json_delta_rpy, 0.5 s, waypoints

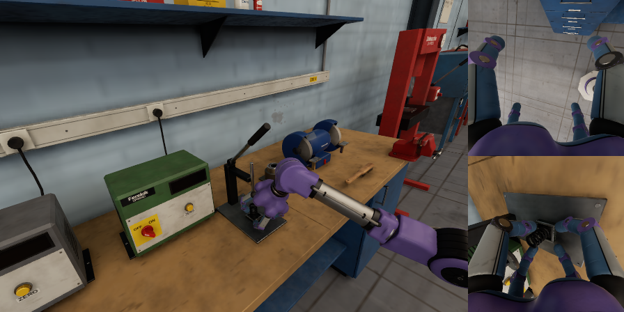R 776 -434 47, 52 -21 -83, -25 89 -38, 59, tips 0 -40 179, 39 0 179, 0 39 179, -40 0 179. L 466 414 379, 39 14 -91, 46 -89 6, 195, tips 0 110 179, 110 0 179, 0 -110 179, -110 0 179. Camera 507 169 589, 46 -79 -41, -88 -47 -8

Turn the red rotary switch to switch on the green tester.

{"right": {"position": {"x": -50.8, "y": 22.4, "z": 27.0}, "rotation": {"roll": 7.6, "pitch": -0.4, "yaw": -4.3}, "grip": 0.70, "thumb": {"thumb_x": 0.0, "thumb_y": -40.2, "thumb_z": 0.1}, "index": {"index_x": 41.0, "index_y": 0.0, "index_z": 0.0}, "middle": {"middle_x": 0.0, "middle_y": 40.9, "middle_z": 0.1}, "ring": {"ring_x": -40.1, "ring_y": 0.0, "ring_z": 0.1}}, "left": {"position": {"x": -0.1, "y": 0.0, "z": 0.1}}}
